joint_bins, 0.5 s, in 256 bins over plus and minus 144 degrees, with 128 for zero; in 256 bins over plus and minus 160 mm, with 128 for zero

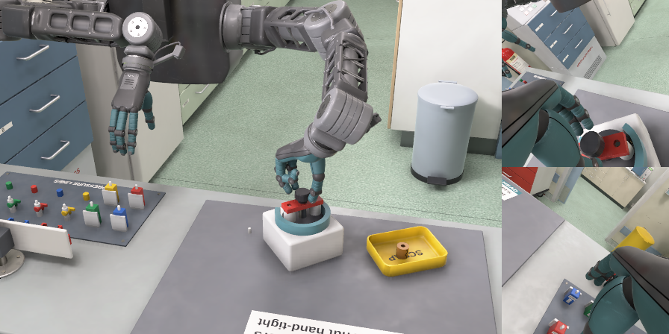R joints 107 11 -92 107 -111 90 -83, 451 89 177, 0 0 -100, 100 0 0, 96, tips 15 -12 123, 21 106 124, 4 106 125, -13 107 122. L joints -67 133 48 48 147 -106 -127, 542 462 147, 0 0 -100, 54 84 0, 37, tips 15 -21 124, 24 -73 126, 6 -73 126, -10 -41 65. Torso joints 273. Camera 1470 642 753, -83 -25 -50, -27 96 -3

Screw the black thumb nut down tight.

128 128 128 128 128 128 128 255 128 128 128 128 128 128 128 128 128 128 128 128 137 125 126 134 130 129 138 185 128 141 128 128 114 128 128 115 128 128 128 128 129
